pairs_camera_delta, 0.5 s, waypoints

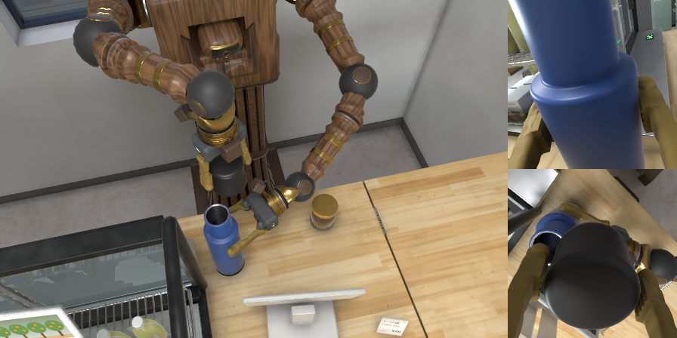R -54 0 805, 5 54 84, 79 -54 30, 76. L -67 148 931, -84 51 -20, -54 -70 47, 73. Camera 1929, -5 -54 -84

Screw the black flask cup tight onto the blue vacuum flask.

R: position x=+0 y=-1 z=+0 rotation rx=+0.0 ry=-0.2 rz=-0.1 grip=-9 | L: position x=-1 y=+6 z=-3 rotation rx=-0.1 ry=-0.1 rz=-0.2 grip=-10
